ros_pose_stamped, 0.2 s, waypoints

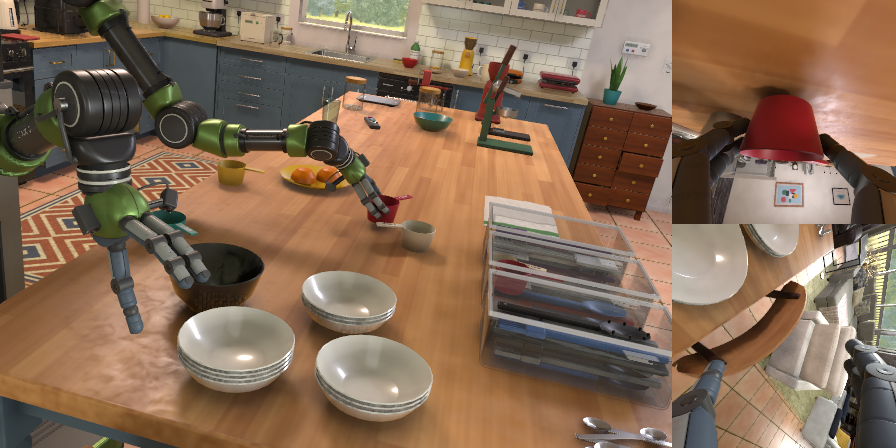R 818 -370 1110, 72 -14 -68, 66 -13 74, 126, tips 0 -75 146, 12 74 147, -12 74 147. L 766 499 976, 66 26 -71, -36 93 0, 71, tips 0 44 146, 12 -43 147, -12 -44 147. Camera 1229 -852 1471, -37 86 -37, 89 44 13
right_pose: {position: {x: 0.8181, y: -0.3699, z: 1.1104}, orientation: {x: 0.708, y: 0.580, z: 0.257, w: 0.310}}
right_gripper: {position: 0.1261}
right_thumb: {thumb_x: 0.0000, thumb_y: -0.0748, thumb_z: 0.1456}
right_index: {index_x: 0.0115, index_y: 0.0736, index_z: 0.1467}
right_middle: {middle_x: -0.0115, middle_y: 0.0736, middle_z: 0.1467}
left_pose: {position: {x: 0.7658, y: 0.4990, z: 0.9759}, orientation: {x: -0.169, y: 0.908, z: 0.071, w: 0.376}}
left_gripper: {position: 0.0706}
left_thumb: {thumb_x: 0.0000, thumb_y: 0.0441, thumb_z: 0.1457}
left_index: {index_x: 0.0115, index_y: -0.0428, index_z: 0.1467}
left_middle: {middle_x: -0.0115, middle_y: -0.0445, middle_z: 0.1467}

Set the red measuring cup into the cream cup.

right_pose: {position: {x: 0.8181, y: -0.3699, z: 1.1103}, orientation: {x: 0.708, y: 0.580, z: 0.257, w: 0.310}}
left_pose: {position: {x: 0.7950, y: 0.4854, z: 1.0159}, orientation: {x: -0.109, y: 0.918, z: 0.046, w: 0.379}}
left_gripper: {position: 0.0557}
left_thumb: {thumb_x: 0.0000, thumb_y: 0.0392, thumb_z: 0.1456}
left_index: {index_x: 0.0115, index_y: -0.0394, index_z: 0.1466}
left_middle: {middle_x: -0.0115, middle_y: -0.0389, middle_z: 0.1466}
